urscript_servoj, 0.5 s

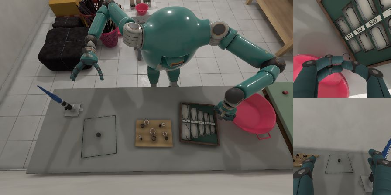R joints -56 27 66 144 156 -13 8, 266 -501 985, 99 -6 -14, -4 -99 12, 126, tips 0 -75 146, 12 74 147, -12 74 147. L joints 96 68 -61 113 77 -103 108, 503 241 819, 9 24 -97, -73 -65 -23, 0, tips 0 7 129, 12 -6 130, -12 -6 130. Torso joints 356. Base. Camera 700 -221 1567, -43 4 -90, 10 99 -1
servoj([-0.9809, 0.4780, 1.1448, 2.5087, 2.7249, -0.2350, 0.1372]) # right
rq_move(0) # right
set_thumb([0.000, -0.075, 0.146]) # right
set_index([0.012, 0.074, 0.147]) # right
set_middle([-0.012, 0.074, 0.147]) # right
servoj([1.6787, 1.1827, -1.0602, 1.9715, 1.3497, -1.7957, 1.8830]) # left
rq_move(255) # left
set_thumb([0.000, 0.007, 0.129]) # left
set_index([0.012, -0.006, 0.130]) # left
set_middle([-0.012, -0.006, 0.130]) # left
set_torso([0.356])
set_base([0.000, 0.000, 0.0000])

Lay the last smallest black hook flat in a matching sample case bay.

servoj([-0.9813, 0.4760, 1.1500, 2.5086, 2.7275, -0.2382, 0.1390]) # right
servoj([1.6925, 1.0685, -1.1817, 1.9151, 1.2939, -1.7769, 2.5570]) # left
set_thumb([0.000, 0.005, 0.127]) # left
set_index([0.012, -0.004, 0.129]) # left
set_middle([-0.012, -0.004, 0.129]) # left
set_torso([0.355])
